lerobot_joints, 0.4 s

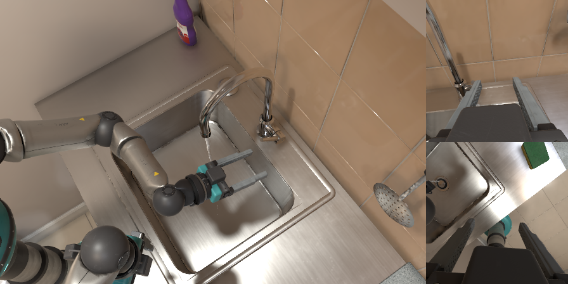R joints 104 13 -84 85 -77 100 -106, 400 29 259, 0 0 -100, 0 -100 0, 80. L joints 43 38 -46 99 -16 -88 76, 575 325 175, 72 63 -30, 66 -75 2, 56. Torso joints 329. Camera 619 -32 1073, -16 40 -90, 97 21 -7
{"right_j1.pos": 104.2, "right_j2.pos": 12.9, "right_j3.pos": -84.2, "right_j4.pos": 85.1, "right_j5.pos": -76.8, "right_j6.pos": 100.0, "right_j7.pos": -106.0, "right_grip.pos": 100, "left_j1.pos": 42.8, "left_j2.pos": 38.0, "left_j3.pos": -46.0, "left_j4.pos": 98.7, "left_j5.pos": -15.8, "left_j6.pos": -87.9, "left_j7.pos": 76.3, "left_grip.pos": 70, "t1.pos": 328.6}

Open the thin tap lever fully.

{"right_j1.pos": 104.2, "right_j2.pos": 12.9, "right_j3.pos": -84.2, "right_j4.pos": 85.1, "right_j5.pos": -76.8, "right_j6.pos": 100.0, "right_j7.pos": -105.9, "right_grip.pos": 100, "left_j1.pos": 43.0, "left_j2.pos": 38.3, "left_j3.pos": -46.0, "left_j4.pos": 99.6, "left_j5.pos": -15.1, "left_j6.pos": -87.4, "left_j7.pos": 75.2, "left_grip.pos": 70, "t1.pos": 328.6}
